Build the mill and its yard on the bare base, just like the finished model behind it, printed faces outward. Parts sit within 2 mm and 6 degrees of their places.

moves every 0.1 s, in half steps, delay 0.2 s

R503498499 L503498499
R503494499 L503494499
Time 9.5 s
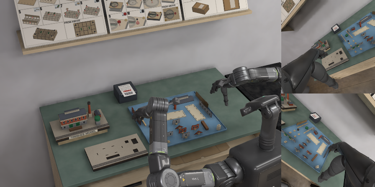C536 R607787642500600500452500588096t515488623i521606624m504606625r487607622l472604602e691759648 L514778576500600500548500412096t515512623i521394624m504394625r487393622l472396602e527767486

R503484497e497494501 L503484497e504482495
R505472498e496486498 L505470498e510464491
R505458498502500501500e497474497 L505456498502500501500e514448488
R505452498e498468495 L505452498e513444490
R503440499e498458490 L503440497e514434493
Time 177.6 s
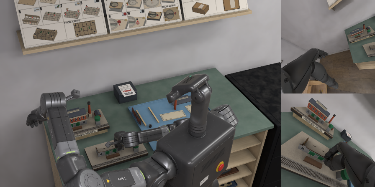C536 R478842604492599515466483593000t515540624i524553626m507554625r490541557l479539554e562810608 L419731516500600500571500429096t515512623i521394624m504394625r487393622l472396602e465710432

hold
hold
R504496500
hold
R504498502
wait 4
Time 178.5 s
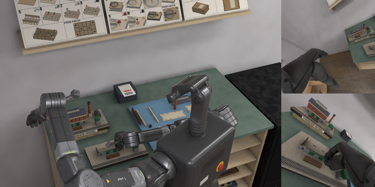C536 R479842604492599515466483593000t515540624i524553626m507554625r490541557l479539554e562810608 L419731516500600500571500429096t515512623i521394624m504394625r487393622l472396602e465710432

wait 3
R503500503501502498500
R504502506
R502502505
R503502503
R503502503
R503502503
R501502503
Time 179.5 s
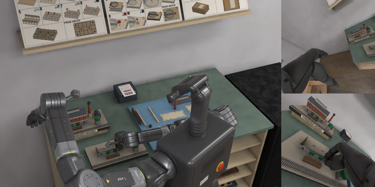C536 R479842605493599515467483593000t515540624i524553626m507554625r490541557l479539554e562810608 L419731516500600500571500429096t515512623i521394624m504394625r487393622l472396602e465710432

R501502503498500499500
R502502501496500498500
R501502503494500498500
R501504503493500497500
R501502503493500497500
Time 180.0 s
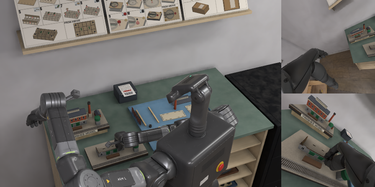C536 R479843605494599514467485593000t515540624i524553626m507554625r490541557l479539554e562810608 L419731516500600500571500429096t515512623i521394624m504394625r487393622l472396602e465710432

hold
hold
hold
hold
hold
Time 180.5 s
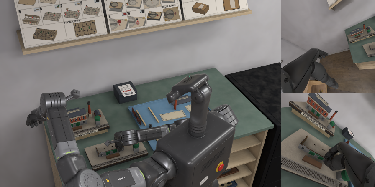C536 R479844605496599510467489594000t515540624i524553626m507554625r490541557l479539554e562810608 L419731516500600500571500429096t515512623i521394624m504394625r487393622l472396602e465710432

Rt501506498i499496499m500497499
Rt501500500i500499500m500499500
Rt500499500i500501500m500501500
Rt500499500i500502500m500502500
Rt500499500i500504500m500503500
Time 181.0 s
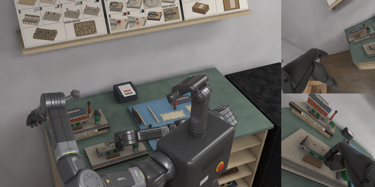C536 R479844605495599510467489594000t515538624i524553626m507554625r490541557l479539554e562810608 L419731516500600500571500429096t515512623i521394624m504394625r487393622l472396602e465710432

Rt500498500m500503500
Rt500494500i500507500m500505500r500500502l500500502
Rt500495500i500506499r500499506l500500503
Ri500504499
Rr500500503
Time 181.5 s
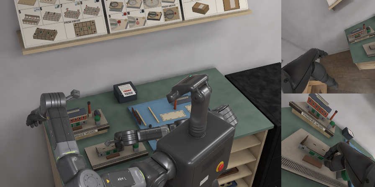C536 R479844605495599510466489594009t515534624i524559626m507559625r490541558l479539554e562810608 L419731516500600500571500429096t515512623i521394624m504394625r487393622l472396602e465710432

R502492501r500500502l500500502
R502478501r500500502
R505458504
R514438508500496500500r500500502l500500502
R531432519500490500500r500500502e519476538
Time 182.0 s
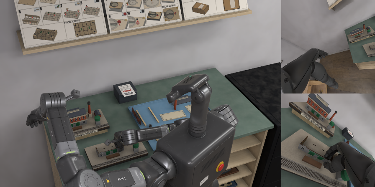C536 R479841605495599510466489594014t515532624i524561625m507561625r490540564l479539558e561809609 L419731516500600500571500429096t515512623i521394624m504394625r487393622l472396602e465710432

R552438532500482500500e549474555
R575456549498474499500
R595474559498466499500
R609492567498462499500
R614502569500460500500e676450551
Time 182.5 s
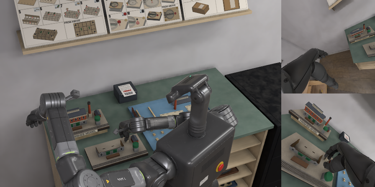C536 R491827613494599509453489588014t515532624i524561625m507561625r490540566l478538560e578804622 L419731516500600500571500429096t515512623i521394624m504394625r487393622l472396602e465710432

R616504570500458500500
R618504571498458499500
R618506571499458497500
R617506573499458497500
R615506572498458499500
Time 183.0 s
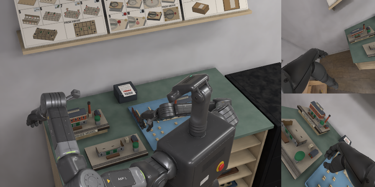C536 R519828630492600506425490565014t515532624i524561625m507561625r490540566l478538560e623785629 L419730516500600500571500429096t515512623i521394624m504394625r487393622l472396602e465710432

R613506571498458499500
R603504565498462499500
R586502558499470502500
R572502550499474502500
R567504543500476500500
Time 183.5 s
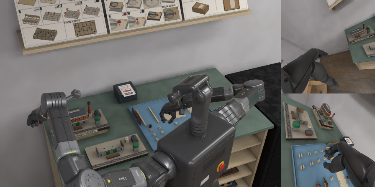C536 R547830647492600503407492535014t515532624i524561625m507561625r490540566l478538560e647757622 L420730516500600500571500429096t515512623i521394624m504394625r487393622l472396602e465710432

R567504543501474498500
R568504544501474498500
R568504544498474499500
R581504551498470499500
R598504562500462500500
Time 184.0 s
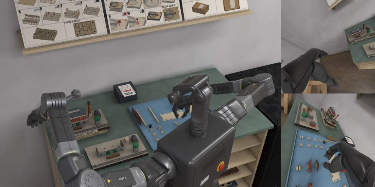C536 R565831658492600501401492514014t515532624i524561625m507561625r490540566l478539560e651750619 L420730516500600500571500429096t515512623i521394624m504394625r487393622l472396602e465710432

R610504569500458500500
R612504570500456500500
R606506568501458498500
R598508562501462498500
R582512552501468498500
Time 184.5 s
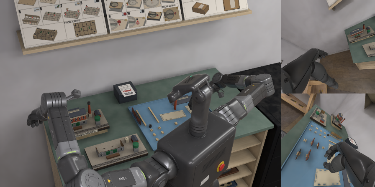C536 R591832674492600498402492481014t515532624i524561625m507561625r490540566l478539560e648755622 L420730516500600500571500429096t515512623i521394624m504394625r487393622l472396602e465710432

R566520540501474498500
R542526524500482496500
R520528510500490496500
R504520502
R498510499
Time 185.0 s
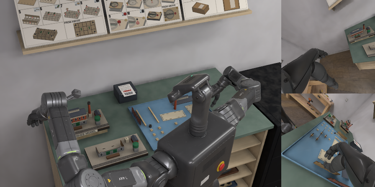C536 R609836685493600497409492460014t515532624i524561625m507561625r490540566l478539560e638768628 L420730517500600500571500429096t515512623i521394624m504394625r487393622l472396602e465710432

hold
hold
hold
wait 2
R496498500
hold
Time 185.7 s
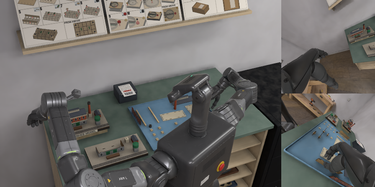C536 R609839685494600497409493459014t515532624i524561625m507561625r490540566l478539560e637769628 L420730517500600500571500429096t515512623i521394624m504394625r487393622l472396602e465710432

hold
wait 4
R497512497
R495526496
R495534496e488512504
R498530499
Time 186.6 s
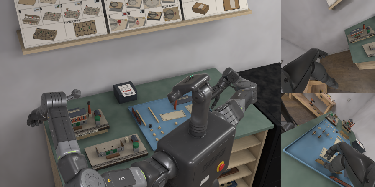C536 R608840685494600497409493459014t515532624i524561625m507561625r490540566l478539560e636770628 L420730517500600500571500429096t515512623i521394624m504394625r487393622l472396602e465710432

R498522499
R498516499
hold
R498500499
hold
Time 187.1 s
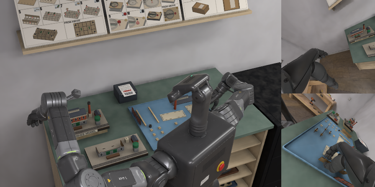C536 R608847685494600497409493459014t515532624i524561625m507561625r490540566l478539560e633773629 L420730517500600500571500429096t515512623i521394624m504394625r487393622l472396602e465710432

hold
Rt500505500i500495500m499495500
hold
Rt500505500i500495500m500495500
Rt500505500i500495500m500495500
Rt500504500i500495500m500495500
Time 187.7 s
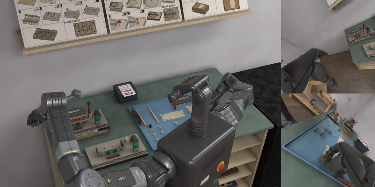C536 R608847685494600497409493459006t515536624i524557625m506557625r490540566l478539560e633773629 L420730517500600500571500429096t515512623i521394624m504394625r487393622l472396602e465710432

Rt500505500i500495500m500495500
R498496499t500503499i499499499m500499499
R498492499t501509496i499498498m500497497r500500498l501501498
R498484499t502514494i498496497m499495496r500500497
R498474499i499495498l501501497
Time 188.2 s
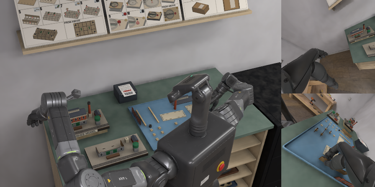C536 R608847684494600497409493459000t515538625i524554626m507553626r490540566l478539560e634772629 L420730517500600500571500429096t515512623i521394624m504394625r487393622l472396602e465710432

R500468500t501511496i499494498r500500497l501500497
R500466500r500500497
R499474497m500494497r500500497l500500498
R499486497r500500497l500500498
R498496499
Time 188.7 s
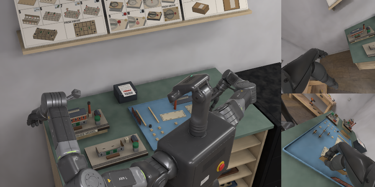C536 R608840685494600497409493459000t515540624i524554625m506553625r490540561l479539555e637768628 L420730517500600500571500429096t515512623i521394624m504394625r487393622l472396602e465710432

Rr500501497l500501498
hold
Rl501499500
hold
hold
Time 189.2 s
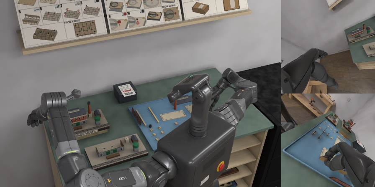C536 R608839685494600497409493459000t515540624i524554625m507553625r491541558l480538554e637768628 L420730517500600500571500429096t515512623i521394624m504394625r487393622l472396602e465710432

Rl501499501
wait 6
R486496492500504500500
R469494485500510500500
R448492474500516500500
R426492465502520501500
R401488452502528501500
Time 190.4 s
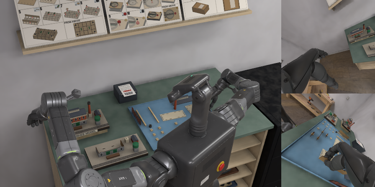C536 R603839682494600497407493465000t515540624i524554625m507553625r491541558l480538554e641765626 L420730517500600500571500429096t515512623i521394624m504394625r487393622l472396602e465710432

R383486443500534500500
R375486437500536500500
R373486436500536500500
R377486440500536500500
R380486444502534501500
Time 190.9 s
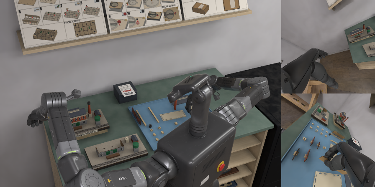C536 R575837668495600499400495492000t515540624i524554625m507553625r491541558l480538554e647757622 L420730516500600500571500429096t515512623i521394624m504394625r487393622l472396602e465710432

R389488449502532501500
R392488448500532500500
R393490449500530500500e462536523
R392490448500530500500e450546527
R389488449500532500500e436560528
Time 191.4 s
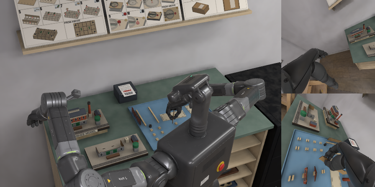C536 R546834654496600501402495519000t515540624i524554625m507553625r491541558l480538554e642763626 L420730516500600500571500429096t515512623i521394624m504394625r487393622l472396602e465710432

R382488445500536500500
R378486445501538498500
R373486441503540499500
R369488439502540501500
R370488437500538500500e342570499
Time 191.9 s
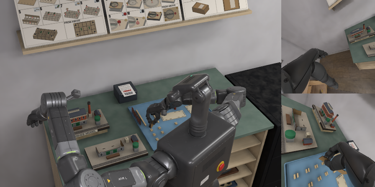C536 R517831640497600503412496548000t515540624i524554625m507553625r491541558l480538554e619782632 L419730516500600500571500429096t515512623i521394624m504394625r487393622l472396602e465710432

R372488438499538497500e330552488
R374490439501538498500e327538473
R372492438501538498500
R376494440501536498500
R375494437500536500500
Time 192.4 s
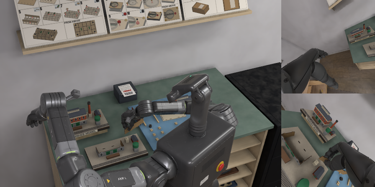C536 R484829625499600503433497574000t515540624i524554625m507553625r491541558l480538554e577795627 L419731516500600500571500429096t515512623i521394624m504394625r487393622l472396602e465710432

R385498443500534500500
R400506450500530500500e380482424
R427524463500522500500
R448542474500516500500
R474552489
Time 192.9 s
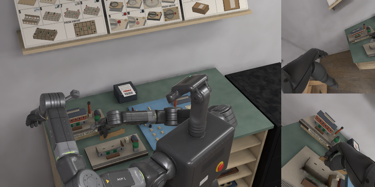C536 R456830611500600503455498589000t515540624i524554625m507553625r491541558l480538554e543794609 L419731516500600500571500429096t515512623i521394624m504394625r487393622l472396602e465710432

R493550497e491506485
R504538502e503504499
R504524502
hold
R503504499
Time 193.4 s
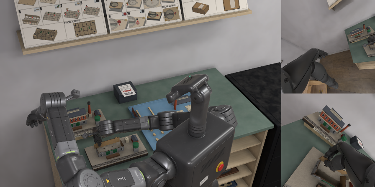C536 R452841609501600503459498591000t515540624i524554625m507553625r491541558l480538554e540795604 L419730517500600500571500429096t515512623i521394624m504394625r487393622l472396602e465710432

hold
hold
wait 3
R506496502
hold
R506498500
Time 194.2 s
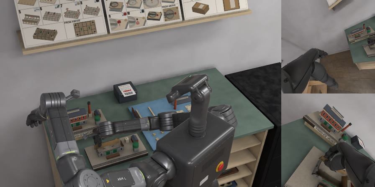C536 R452842609500600503458498591000t515540624i524554625m507553625r491541558l480538554e541795604 L419731516500600500571500429096t515512623i521394624m504394625r487393622l472396602e465710432

R504498500
hold
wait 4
R503498499500502500500
R504500495501502498500e494492500
R504502495501502498500e492488503
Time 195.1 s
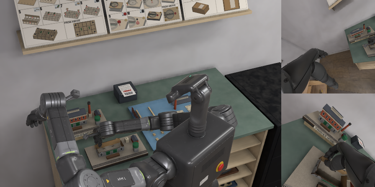C536 R453841609501600503459498591000t515540624i524554625m507553625r491541558l480538554e541795605 L419731516500600500571500429096t515512623i521394624m504394625r487393622l472396602e465710432

R505502498e495488507
R506502500e498494504
R506500502e499496502
R504502502
R504502502
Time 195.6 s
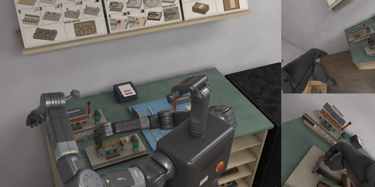C536 R453842609501600503460498591000t515540624i524554625m507553625r491541558l480538554e540793606 L419731516500600500571500429096t515512623i521394624m504394625r487393622l472396602e465710432

R504502500
R503500499502500501500
R503502497506500502500
R504502495507500503500
R504502495507500503500
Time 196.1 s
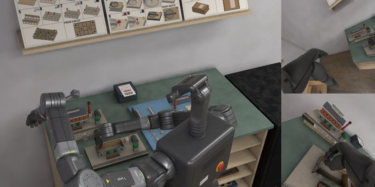C536 R454843609501600505460496591000t515540624i524554625m507553625r491541558l480538554e540794606 L419731516500600500571500429096t515512623i521394624m504394625r487393622l472396602e465710432

hold
hold
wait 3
Rt501505498i499497499m500497498l500500501
Rt501500500i500499500m500499500l500500501
Rt500499500i500501500m500501500l501500500
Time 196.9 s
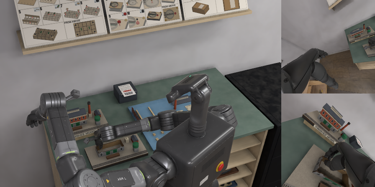C536 R454844608500600508460493591000t515540624i524554625m507553625r491541558l480538554e541795605 L419731516500600500571500429096t515512623i521394624m504394625r487393622l472396602e465710432

Rt500499500i500502500m500502500l500500499
Rt500498500i500503500m500503500
Rt500498500i500503500m500503500
Rt500497500i500503500m500504500r500500501l501500501
Rt500497500i500503500r500499503l500500503
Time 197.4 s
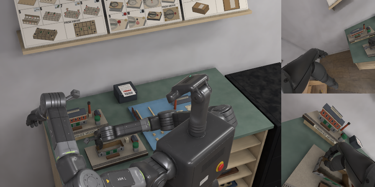C536 R454844608500600508460493591004t515537624i524556625m507556625r491541557l479538554e541795605 L419731516500600500571500429096t515512623i521394624m504394625r487393622l472396602e465710432

Rm500503500r500499506
Rl500500502
R504494502t500499500l501500502
R504486502r499500502
R502470501r499500502
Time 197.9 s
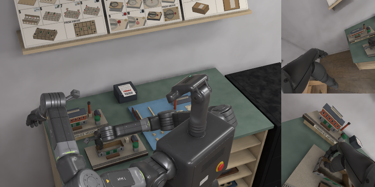C536 R454844608500600508460493591011t515534624i524559625m507560625r491540563l479538556e541795605 L419731516500600500571500429096t515512623i521394624m504394625r487393622l472396602e465710432

R502454501l500500501
R502456501i499501500r500500502l500501501
R503474499r500501501
Rl500501501
R503498499
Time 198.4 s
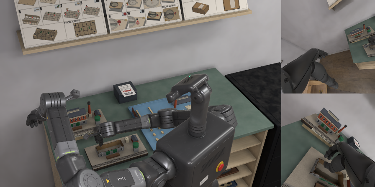C536 R454836609499600508460493591011t515534624i524560625m507560625r490540565l479538559e540792607 L419731516500600500571500429096t515512623i521394624m504394625r487393622l472396602e465710432

hold
R504498502t500496500i500503500m500503500
R513498510t500490500i500509500m500509500
R527498518t500485500i500514500m500514500
R547498533500502500500t500483500i500517500m500517500e539504536
R563496546497502501500t500486500i500514500m500514500e554504548
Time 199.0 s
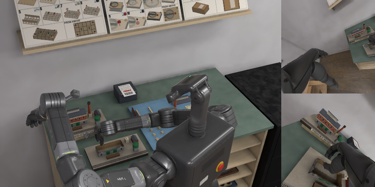C536 R456836610500600508460493591028t515525624i523568625m507568625r490541566l479539559e542793609 L419731516500600500571500429096t515512623i521394624m504394625r487393622l472396602e465710432

R582494562497502501500e576506557
R596496570498502499500e590506559
R607496577498504499500e601502559
R608496579496504498500e608498553
R611496581496504498500e613492547
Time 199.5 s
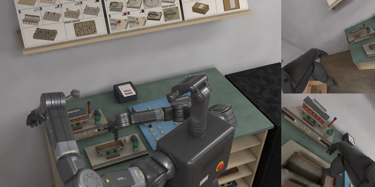C536 R476835625499600507462494592055t515512624i523582625m507582625r490541566l479539559e563794623 L419731517500600500571500429096t515512623i521394624m504394625r487393622l472396602e465710432

R610498580498504499500e614486539
R610502580497504501500e614480532
R610502580
R611502581496502498500
R611502581496504498500
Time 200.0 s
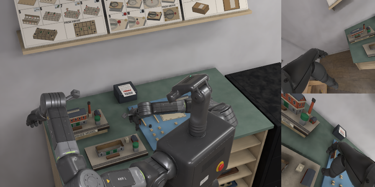C536 R504835646499600504465496593056t515511624i523582625m507582625r490541566l479539559e592790633 L419731516500600500571500429096t515512623i521394624m504394625r487393622l472396602e465710432

R609500582
R608502579497504501500e600454498
R610502580e594450493
R607502581498504499500e584450490
R601502575498504499500
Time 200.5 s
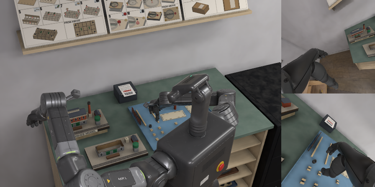C536 R532836666500600502467498594056t515511624i523582625m507582625r490541566l479539559e619780633 L419730516500600500571500429096t515512623i521394624m504394625r487393622l472396602e465710432

R593504569497504501500
R575512555
R558518544
R533524525
R515524511
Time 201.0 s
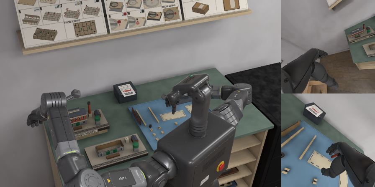C536 R553839682499600500469500595056t515511624i523582625m507582625r490541566l479539559e633772630 L420730516500600500571500429096t515512623i521394624m504394625r487393622l472396602e465710432

R502518501
R500506500
hold
R500498500
hold
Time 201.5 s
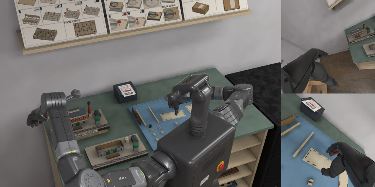C536 R555842684500600500469499595056t515511624i523582625m507582625r490541566l479539559e633772629 L419730516500600500571500429096t515512623i521394624m504394625r487393622l472396602e465710432

hold
hold
R496500498
hold
hold
R500498500
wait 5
R500512500
R500526500
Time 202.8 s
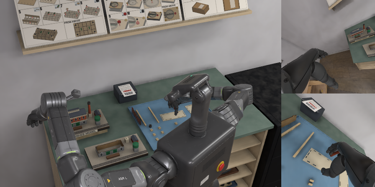C536 R555843684500600500469499595056t515511624i523582625m507582625r490541566l479539559e633773629 L419730516500600500571500429096t515512623i521394624m504394625r487393622l472396602e465710432

R500534500498500499500
R500530500
R500524500
R500516500
hold
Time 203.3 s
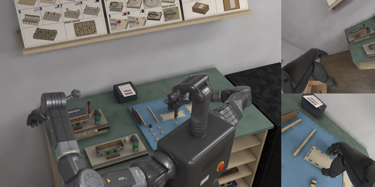C536 R555850684500600500469500595056t515511624i523582625m507582625r490541566l479539559e631776629 L419730517500600500571500429096t515512623i521394624m504394625r487393622l472396602e465710432

R501502498
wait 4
R500500500
hold
R500502500
hold
Rm499500500
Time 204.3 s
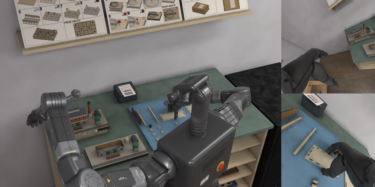C536 R555851684500600500469500595056t515511624i523582625m507582625r490541566l479539559e631776629 L419730516500600500571500429096t515512623i521394624m504394625r487393622l472396602e465710432

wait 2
Rt500507500i500494500m500495500
R500502500t500513500i500489500m500489500
Rt501500500i500499500m500492500
Rt501504500i500499500m500500499
Rt501508499i500497500m500497499r500500498l500500498
R501504498t501510499r500500497
Rt501507499m500497500l501500497
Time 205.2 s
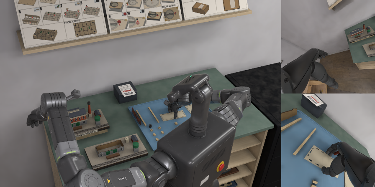C536 R555851684500600500469500595047t515516624i523579625m506577625r490541566l479539559e631776629 L419730516500600500571500429096t515512623i521394624m504394625r487393622l472396602e465710432

R500502500t501508499r500500497
Rt501509499i500496499m500496499r500500497l501501498
Rt501510499m500495499l500501498
Rt501511498i500496499r500500497l500500498
Rt501512498m500494499l500500498
Rt501514498i499495500m500493499r500501497l500501498
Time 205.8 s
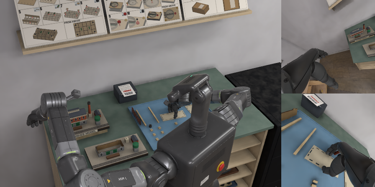C536 R555851684500600500469500595044t515518624i524575625m506578625r490540560l479540554e631776629 L419730516500600500571500429096t515512623i521394624m504394625r487393622l472396602e465710432

hold
hold
R500496500r500501498l500501498
R500492500
R500486500
R500478500
